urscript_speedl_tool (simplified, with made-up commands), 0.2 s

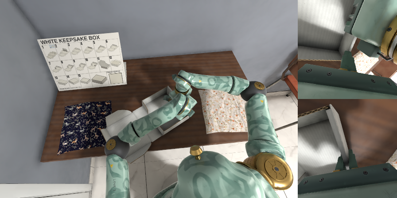R 144 741 401, 0 100 0, 85 0 52, 10. L 179 688 329, 33 88 33, 65 -47 60, 0. Base. Camera 764, -2 87 50, 100 2 0

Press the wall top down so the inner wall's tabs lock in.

right: speedl(in_tool([0.000, 0.000, 0.000, 0.00, 0.00, 0.00]), a=5)
right: rq_move(236)
left: speedl(in_tool([0.006, 0.003, -0.039, 0.00, 0.00, 0.00]), a=5)
left: rq_move(255)
set_base([0.000, 0.000, 0.00])
